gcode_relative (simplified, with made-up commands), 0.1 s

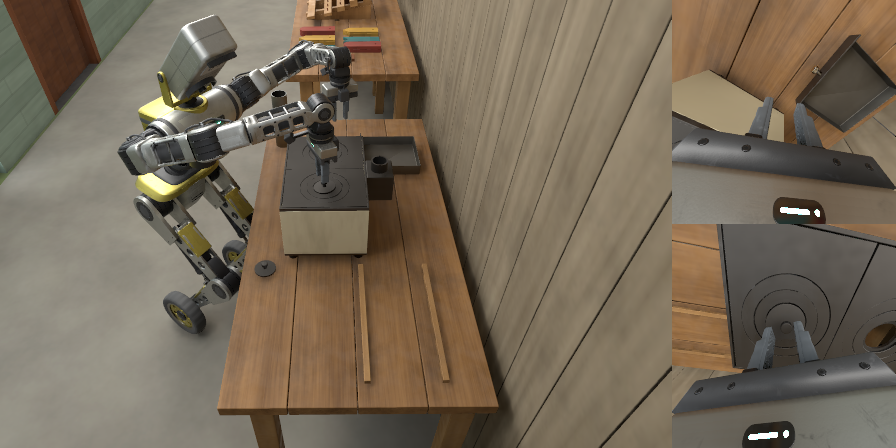R 501 31 256, 1 0 -100, -83 56 -1, 28. L 335 378 222, 0 0 -100, 56 83 0, 30. Base. Camera 1127 -850 1065, -40 61 -68, 84 55 -1

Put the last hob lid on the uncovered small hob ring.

T1 G91 G1 X-7.5 Y-18.5 Z8.1 A0.0 B0.0 C-1.2 S31.0
T2 G91 G1 X4.5 Y-25.1 Z4.0
